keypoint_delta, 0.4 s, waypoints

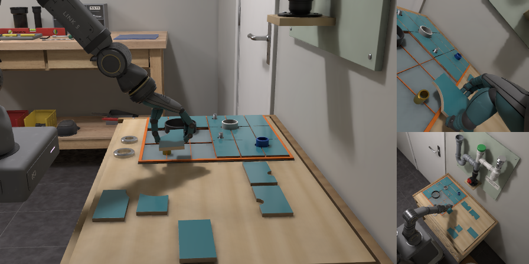R -62 325 951, 5 100 2, 100 -6 5, 51, tips 13 8 104, 17 71 105, 3 72 105. Base. Camera 406, 0 31 95, 100 0 0

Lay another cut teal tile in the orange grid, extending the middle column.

R544506649538502508508493505t501518498i500489499m500494499 B500500500
